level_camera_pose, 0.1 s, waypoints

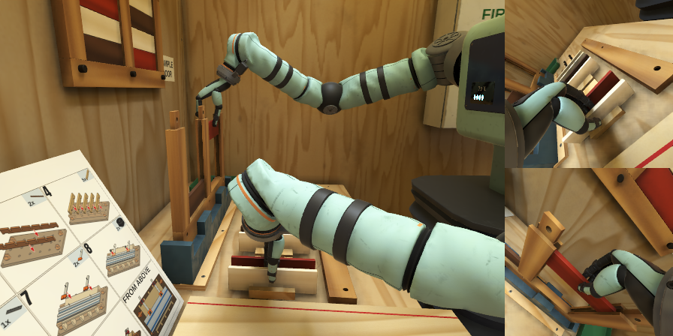R -109 82 827, 5 100 -3, -100 5 7, 4, tips 12 31 105, 18 47 105, 3 47 104. L 33 308 494, 0 100 0, -10 0 -100, 15, tips 13 -25 104, 18 -53 105, 3 -53 105. Base. Camera 353, 0 24 97, 100 1 0
R473520457505600497400505507004t500500500i500500500m500500500 L508577374500600500490500400015t500500500i500500500m500500500 B500500500

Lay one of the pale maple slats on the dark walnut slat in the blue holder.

R473542457503600498400504507000t500510497i500496498m500495498 L508577374500600500491500400016t500500501 B501500500
